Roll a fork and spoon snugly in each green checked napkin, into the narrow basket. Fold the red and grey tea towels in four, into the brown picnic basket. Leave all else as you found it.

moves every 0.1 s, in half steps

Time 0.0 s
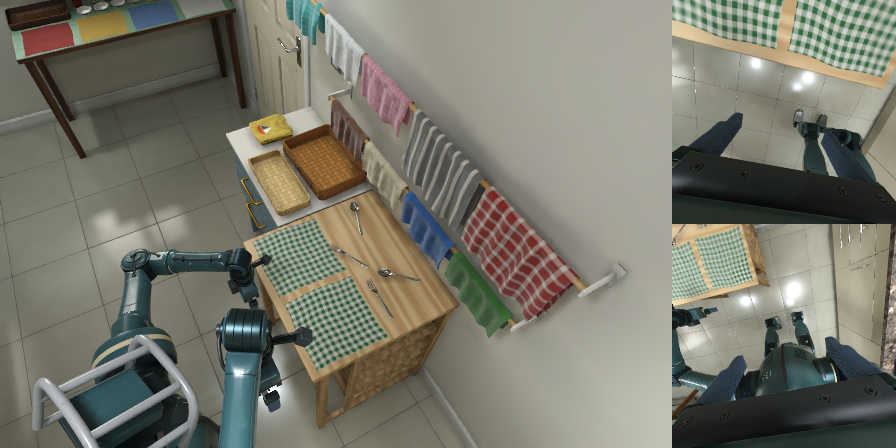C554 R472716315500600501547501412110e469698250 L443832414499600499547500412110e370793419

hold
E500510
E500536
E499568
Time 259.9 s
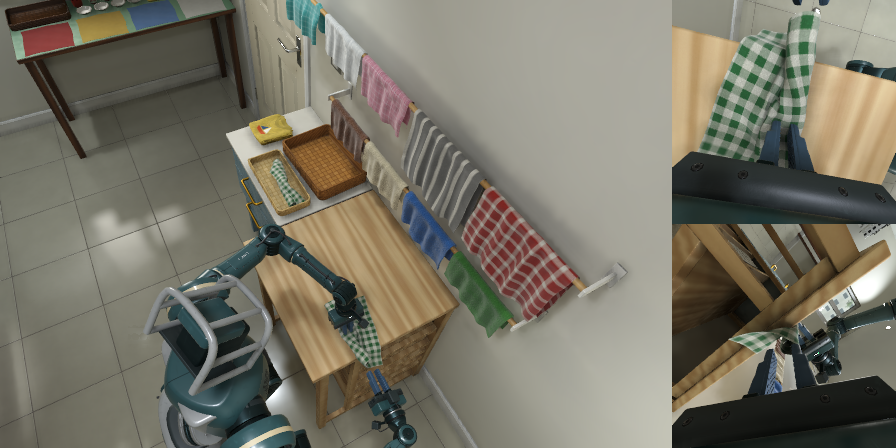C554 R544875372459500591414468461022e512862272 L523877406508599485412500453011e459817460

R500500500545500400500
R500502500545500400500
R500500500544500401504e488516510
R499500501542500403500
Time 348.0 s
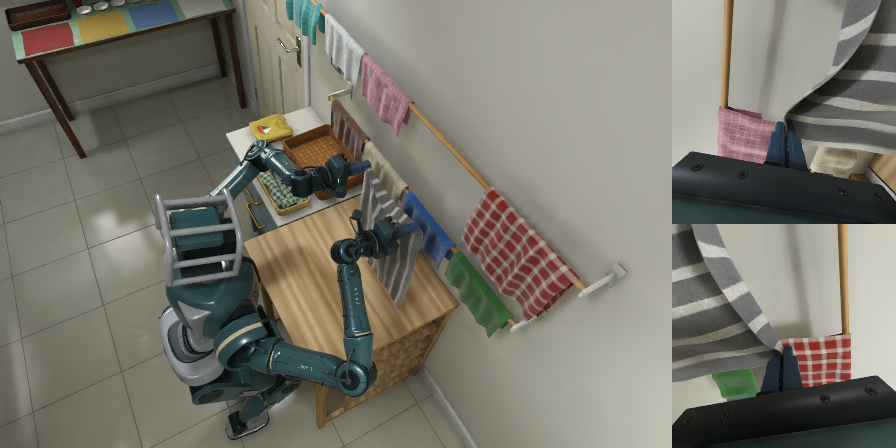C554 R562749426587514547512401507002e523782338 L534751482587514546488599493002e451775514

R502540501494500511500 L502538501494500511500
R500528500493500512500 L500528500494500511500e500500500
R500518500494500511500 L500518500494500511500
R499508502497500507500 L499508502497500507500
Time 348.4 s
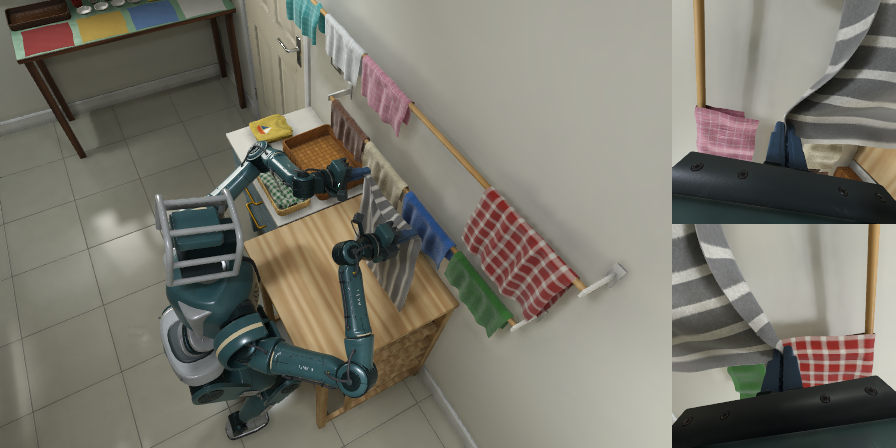C554 R562755426586523546520403511002e523783338 L535757482586523546480597489002e451776514

L500504500499500504500
R500500500
hold
hold
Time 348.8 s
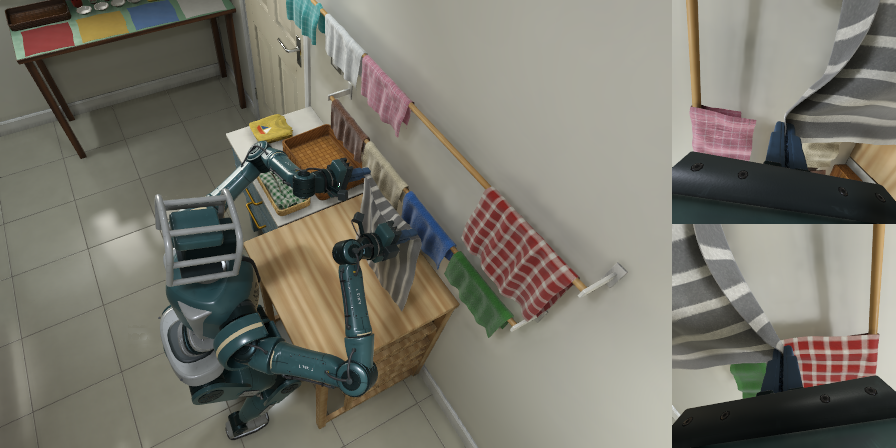C554 R562756426586524546521403511002e523783339 L535758482586524546478597489002e451776514

E500508
E500532
E500563
E500587
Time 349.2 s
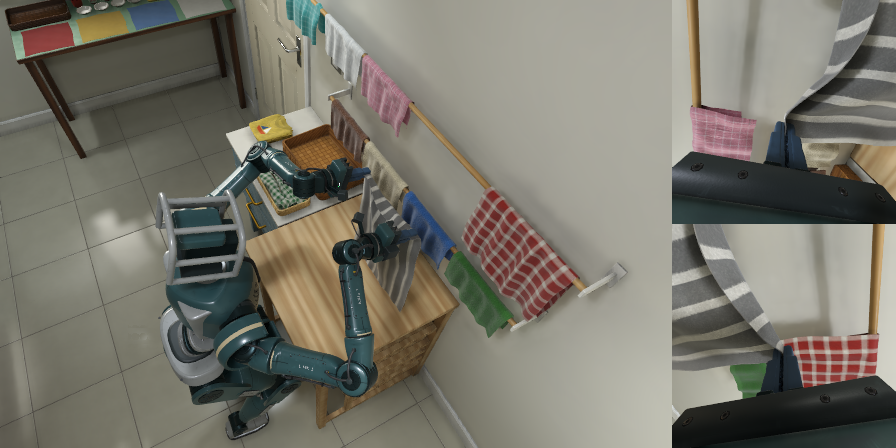C554 R562756426586524546521403511002e523783339 L535758482586524545478597489002e451776514

E500591
E500572
hold
hold
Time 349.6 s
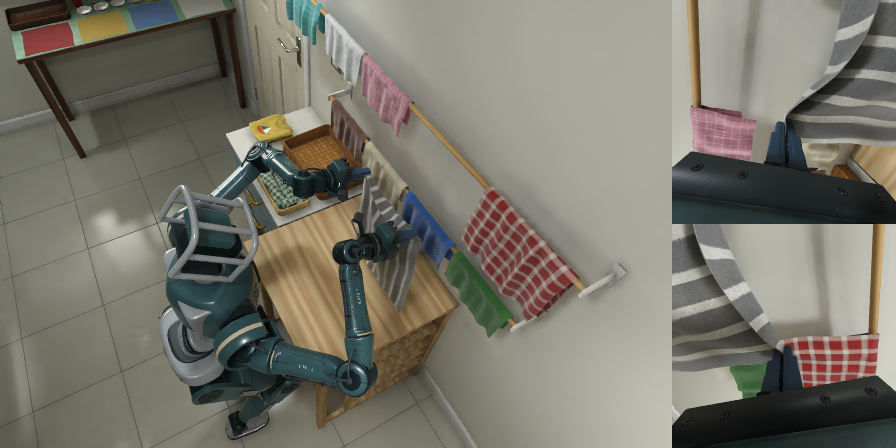C554 R562756426586524546521403511002e523783339 L535758482586524545479597489002e451776514

hold
hold
hold
hold
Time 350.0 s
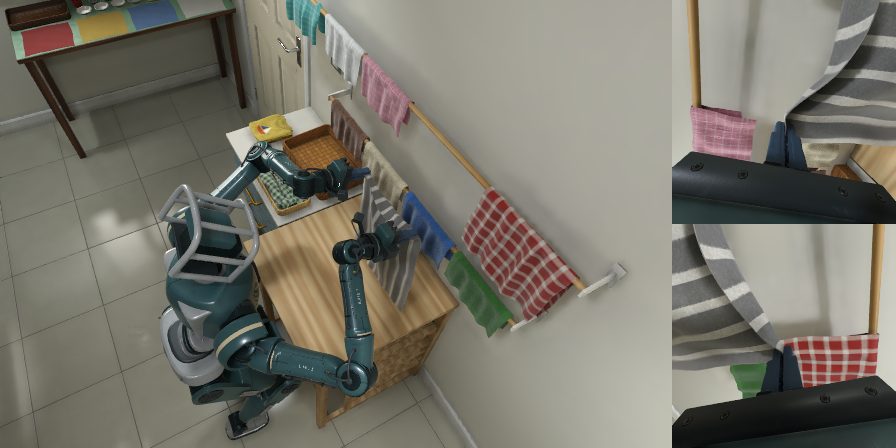C554 R562756426586524546521403511002e523783339 L535758482586524545479597489002e451776514

hold
R497508497499500504500 L496506499499500504500
R495516492495500507500 L490516498497500507500
R490528488495500509500 L484526498495500507500
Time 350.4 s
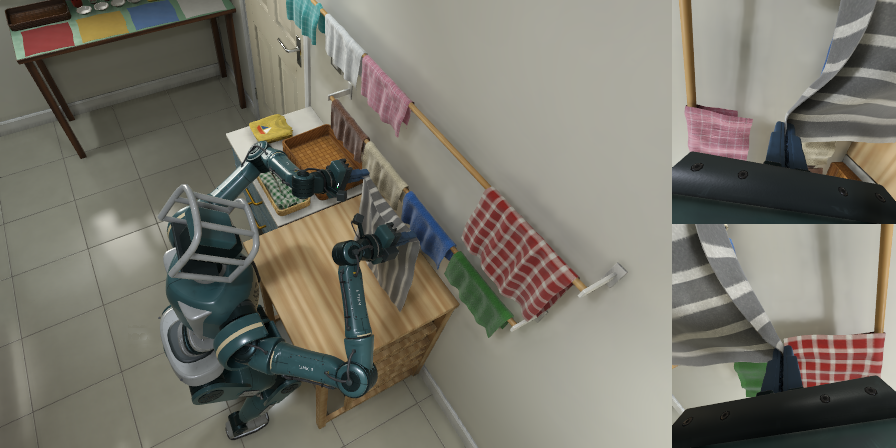C554 R562758425585528545524404513002e523783338 L533760482585527545476596487002e451777514

R487536484497500509500 L480534497495500509500
R484540486497500509500 L477538494495500509500
R482540485495500509500 L476538491497500509500
R480536486495500509500 L476536489495500509500
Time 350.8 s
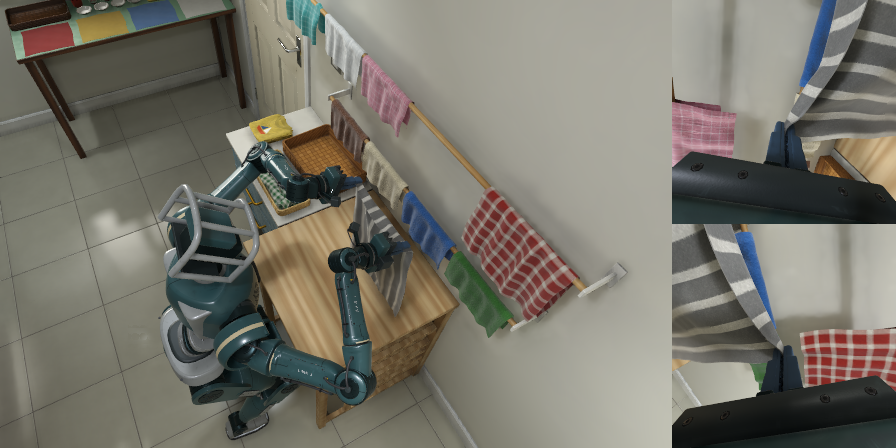C554 R558766422583534544530406516002e522786335 L528768480583534544470594484002e451779516

R477532487495500509500 L476534489494498511500
R475534486494500511500 L475534486494500511500
R473532486494500511500e493500485 L475532486494500511500e492494504
R471532485496500511500e491498484 L473532486494500511500e485482505
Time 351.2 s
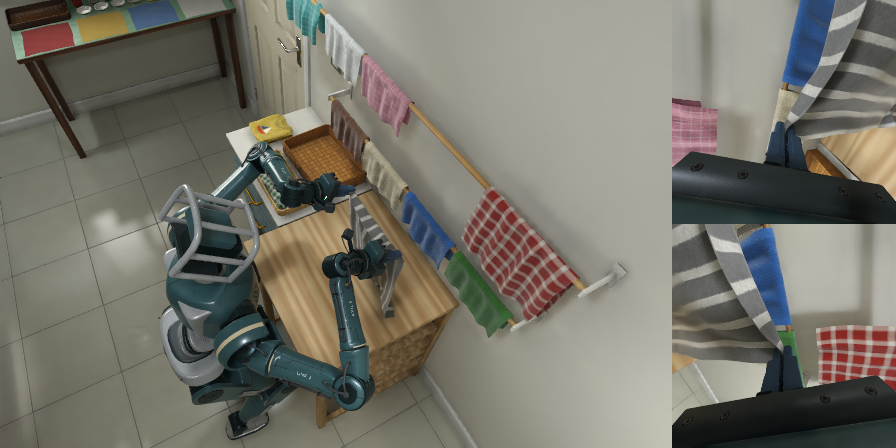C554 R553773419580542543537409520002e521787332 L523775478580542543463591480002e450780517

R470532484494500511500 L471532485496500511500e483478504
R470530484494500511500 L470532483496500511500e484478503
R470530484494500511500 L470534484494500511500e484478503
R470532483494500511500 L470532484494500511500e485478501
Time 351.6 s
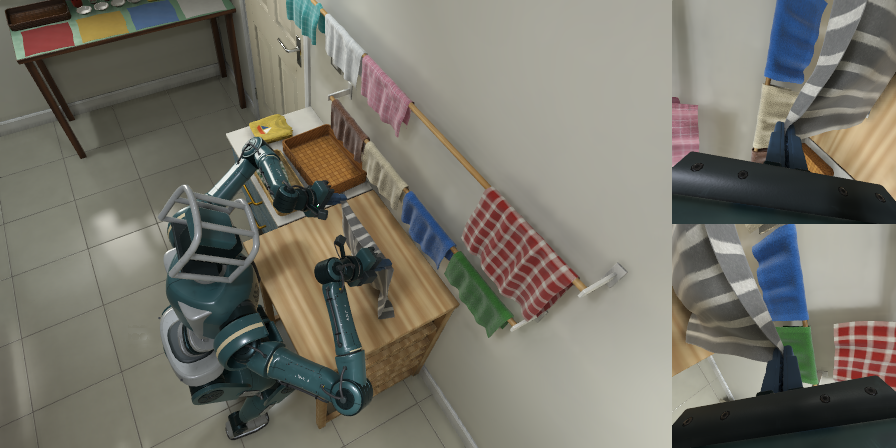C554 R546780415577549541543413523002e520787329 L516782474577549541457587477002e447776518

R470534484496500511500 L470534483494500511500e485478501
R470536483493500514500 L470536483493500514500e483476500
R468536482492500516500 L468538482492500516500e483476500
R466538483491500518500 L466538483491500518500e485478499
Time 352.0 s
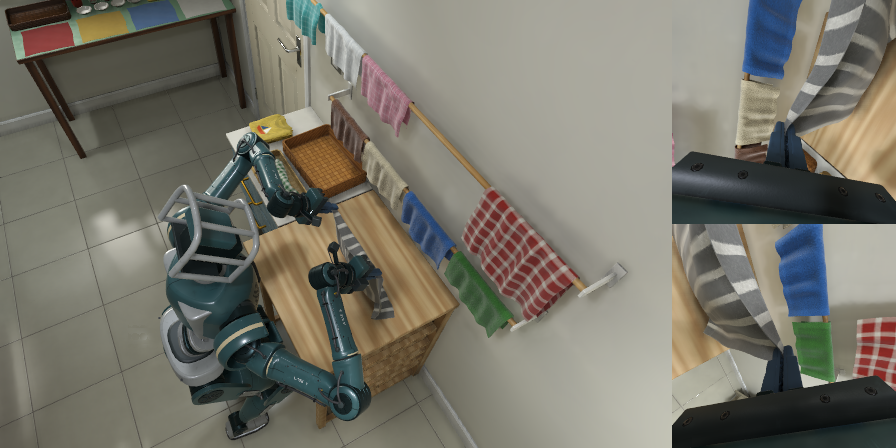C554 R540788412572559538552419527002e519788326 L510789470571558538448581473002e443771518

R464538482491500518500 L466538481489500517500e485480499
R465538480489500517500 L466538481489500517500e485482499
R465538480492500516500 L465540480491500518500e492490499
R464538482492500516500 L465540480491500518500e494490498
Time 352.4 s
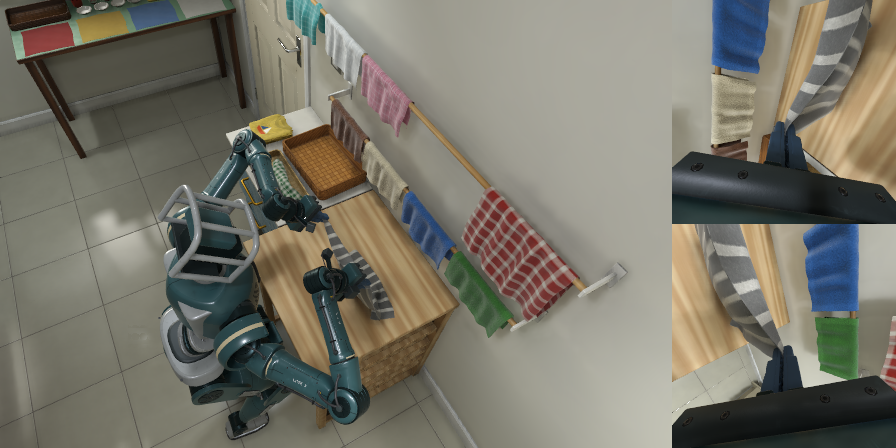C554 R532796408564569534561428532002e518789325 L502798466563570534439572467002e441767518

R466540483491500518500 L466540481491500518500e492488499
R466538483489500517500 L468538484492500516500e496494500
R466538481491500518500 L466538481489500517500e502504501
R466540481490500520500 L466542481489500519500
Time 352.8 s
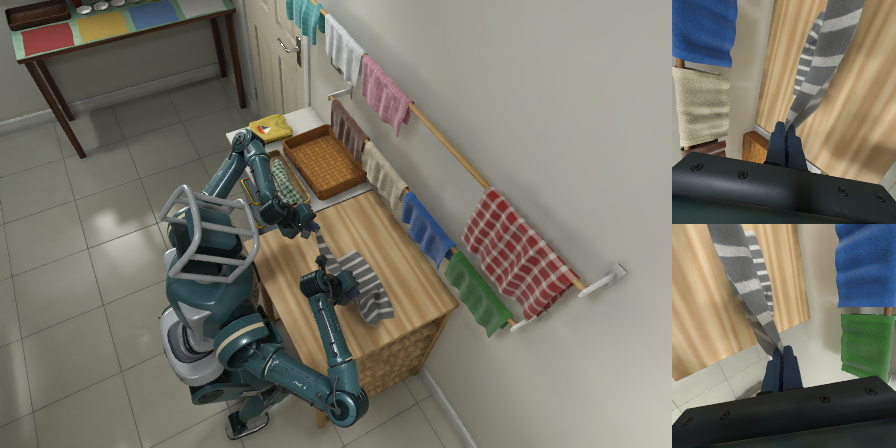C554 R526803405556578530569437536002e517790323 L496805463555578530431563463002e440766517

R465544480488500521500 L465544480488500521500
R462546482487500523500 L463546480489500524500
R460546481487500523500 L463548480489500524500
R461546479487500523500 L463546480487500523500
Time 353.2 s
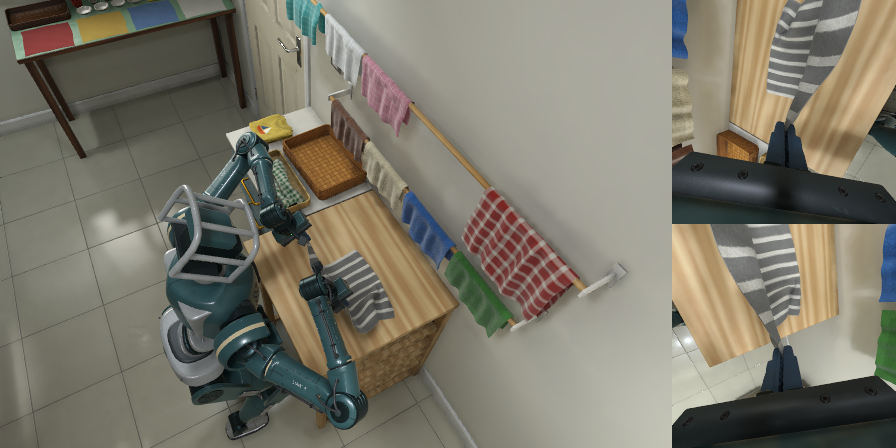C554 R517814400541589521578454542002e517792322 L487816458540589522422546458002e443770518

R463544480489500524500 L465544480487500523500
R466540481489500524500 L466540483487500523500
R472534483487500523500 L471536485487500523500
R477526487487500523500 L479526488487500523500
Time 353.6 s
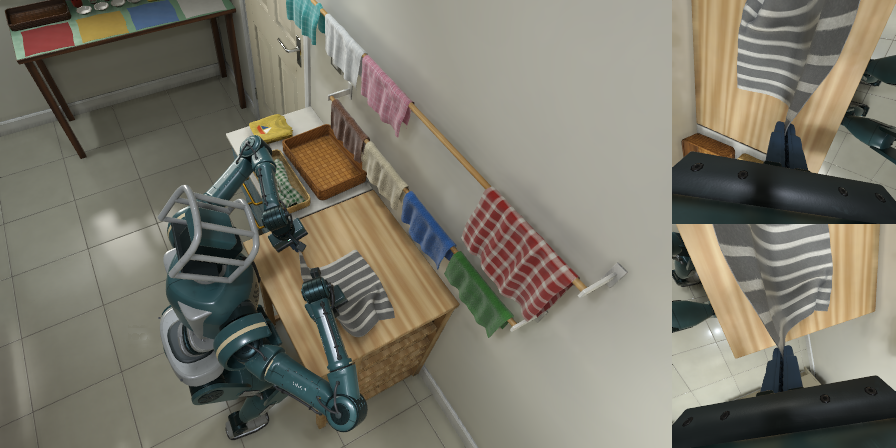C554 R510822396525596513585472545002e517794321 L480824455525596513415528455002e445775519

R484518492488500521500 L484516492488500521500
R491508497493500514500 L491508495493500514500
hold
hold
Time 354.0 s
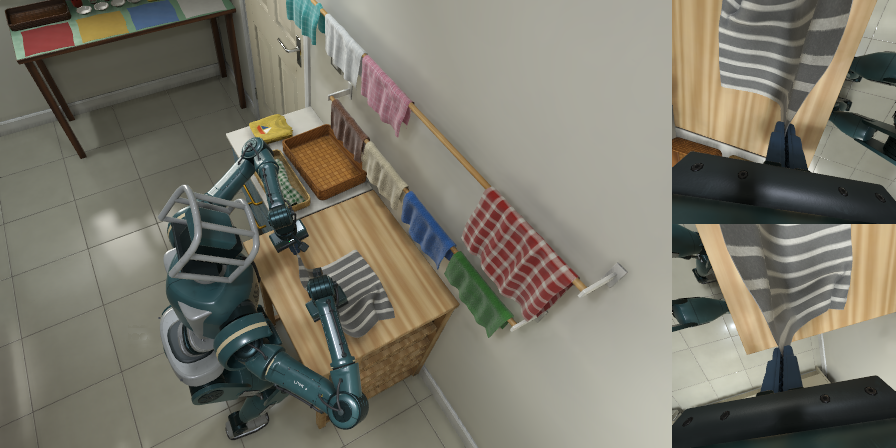C554 R509824395517598509587481546002e518795323 L479825454516598509413519454002e446778520

hold
hold
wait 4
B497500500
B485500500
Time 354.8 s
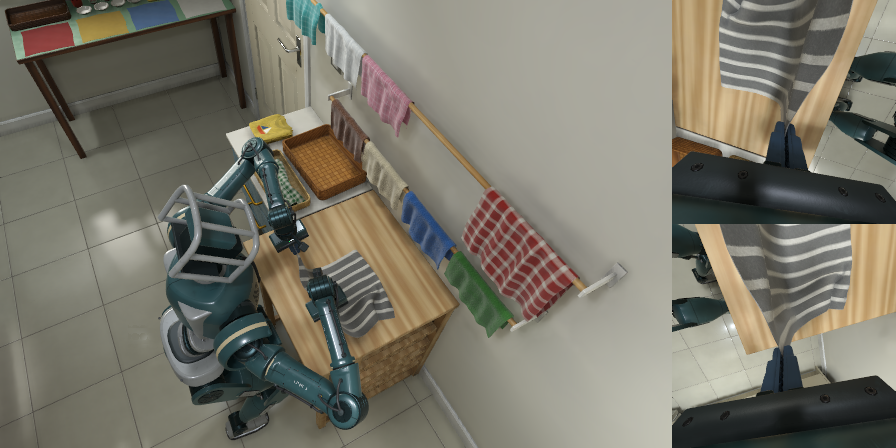C554 R509824395517598509587481546002e518795322 L479825454516598509413519454002e446778520

B470500500
B459500501
B458500501
B467500501
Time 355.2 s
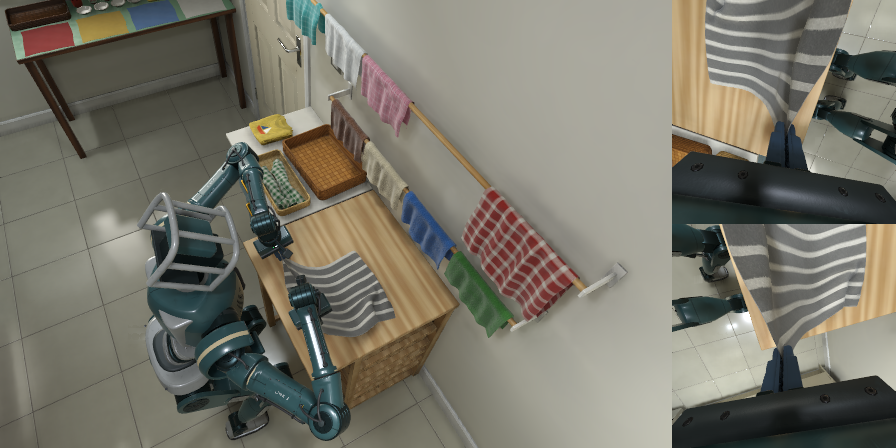C554 R495824388517598509587481546002e505795316 L465825447517598509414519453002e433778513

B484500500
hold
hold
hold
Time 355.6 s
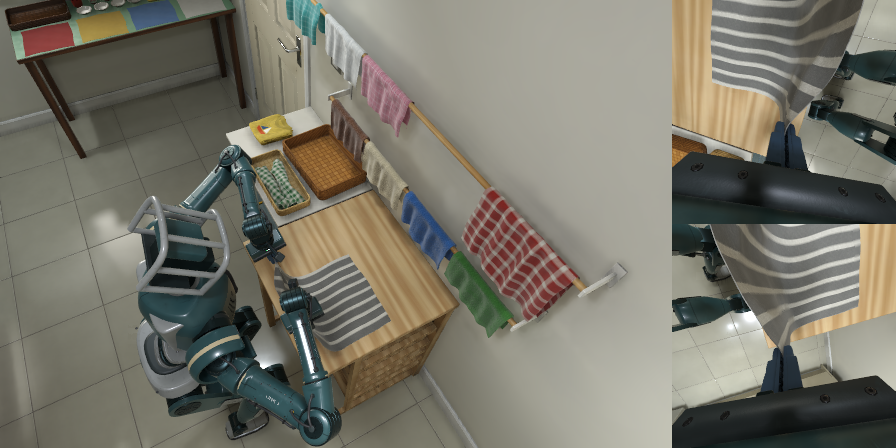C554 R492824387517598509587481546002e501795314 L462825445516598509414519453002e429778511

hold
hold
hold
hold
